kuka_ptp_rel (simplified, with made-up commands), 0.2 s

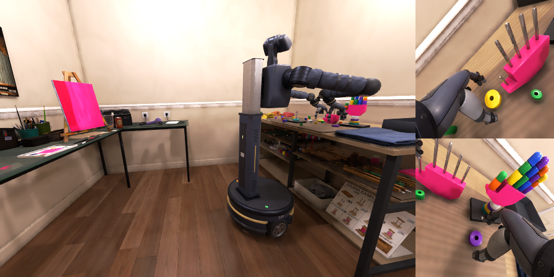R joints 73 40 -87 113 36 -94 98, 542 -166 851, 4 -2 -100, 90 -42 5, 76, tips 15 1 124, 24 92 126, 6 93 125, -10 41 66, -22 39 60. L joints 84 18 -101 58 77 -38 23, 728 70 833, 5 -2 -100, -90 43 -5, 82, tips 15 1 124, 23 -95 125, 6 -96 125, -10 -40 66, -22 -39 59. Torso joints 632. Base. Camera -759 -943 1009, 31 92 -24, 95 -32 -3

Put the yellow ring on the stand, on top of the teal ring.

R: PTP_REL {A1 -1.70, A2 0.66, A3 -0.61, A4 -0.69, A5 -1.78, A6 1.84, A7 0.44}
R: GRIP(76.4)
L: PTP_REL {A1 0.00, A2 -0.05, A3 -0.02, A4 0.00, A5 -0.06, A6 -0.01, A7 0.08}
L: GRIP(81.2)
